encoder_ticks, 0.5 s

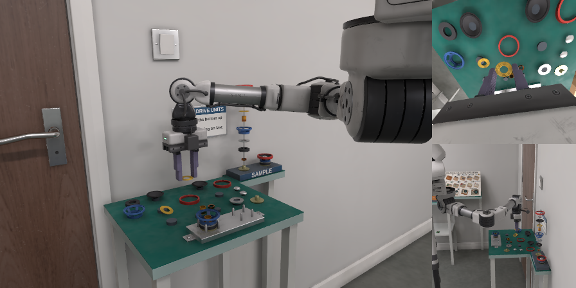R joints 59 85 -86 106 -94 95 -120, 730 -52 93, 1 -1 -100, -22 -97 1, 35. Torso joints 632. Base. Camera 121 467 354, 67 -70 -22, -73 -69 -2
2714,3018,1071,3251,976,3132,679,35,632,0,0,2048

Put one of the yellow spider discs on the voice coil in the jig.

2772,2987,1043,3472,962,3139,843,33,631,0,0,2048
